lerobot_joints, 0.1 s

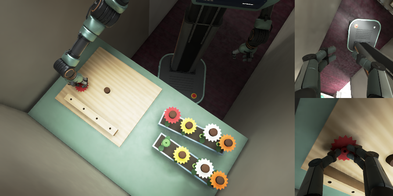R joints 11 43 39 49 -64 -139, 351 -638 30, 0 1 -100, -21 98 1, 13, tips 0 -16 145, 12 15 147, -12 14 147. L joints -59 3 114 0 -55 93, 54 254 12, 0 3 -100, 1 -100 -3, 39, tips 0 29 145, 12 -28 147, -12 -28 147. Torso joints 932. Base. Camera 677 -224 1168, -25 -3 -97, -13 99 1
{"right_j1.pos": 10.8, "right_j2.pos": 43.5, "right_j3.pos": 38.9, "right_j4.pos": 49.4, "right_j5.pos": -64.5, "right_j6.pos": -138.8, "right_grip.pos": 11, "right_thumb_x.pos": 0.0, "right_thumb_y.pos": -15.7, "right_thumb_z.pos": 145.3, "right_index_x.pos": 11.5, "right_index_y.pos": 15.3, "right_index_z.pos": 146.7, "right_middle_x.pos": -11.5, "right_middle_y.pos": 14.4, "right_middle_z.pos": 146.7, "left_j1.pos": -58.7, "left_j2.pos": 2.6, "left_j3.pos": 113.7, "left_j4.pos": -0.3, "left_j5.pos": -54.9, "left_j6.pos": 93.0, "left_grip.pos": 31, "left_thumb_x.pos": 0.0, "left_thumb_y.pos": 28.8, "left_thumb_z.pos": 145.4, "left_index_x.pos": 11.5, "left_index_y.pos": -27.8, "left_index_z.pos": 146.7, "left_middle_x.pos": -11.5, "left_middle_y.pos": -27.8, "left_middle_z.pos": 146.7, "t1.pos": 931.6, "forward.pos": 0.0, "left.pos": 0.0, "turn_left.pos": 0.0}

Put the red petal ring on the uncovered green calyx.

{"right_j1.pos": 10.6, "right_j2.pos": 43.5, "right_j3.pos": 39.0, "right_j4.pos": 49.5, "right_j5.pos": -64.6, "right_j6.pos": -138.7, "right_grip.pos": 0, "right_thumb_x.pos": 0.0, "right_thumb_y.pos": -4.8, "right_thumb_z.pos": 141.4, "right_index_x.pos": 11.5, "right_index_y.pos": 6.8, "right_index_z.pos": 143.8, "right_middle_x.pos": -11.5, "right_middle_y.pos": 7.3, "right_middle_z.pos": 143.9, "left_j1.pos": -58.7, "left_j2.pos": 2.5, "left_j3.pos": 113.8, "left_j4.pos": -0.4, "left_j5.pos": -54.9, "left_j6.pos": 93.0, "left_grip.pos": 31, "left_thumb_x.pos": 0.0, "left_thumb_y.pos": 29.4, "left_thumb_z.pos": 146.1, "left_index_x.pos": 11.5, "left_index_y.pos": -28.0, "left_index_z.pos": 147.0, "left_middle_x.pos": -11.5, "left_middle_y.pos": -28.0, "left_middle_z.pos": 147.0, "t1.pos": 931.5, "forward.pos": 0.0, "left.pos": 0.2, "turn_left.pos": 0.0}
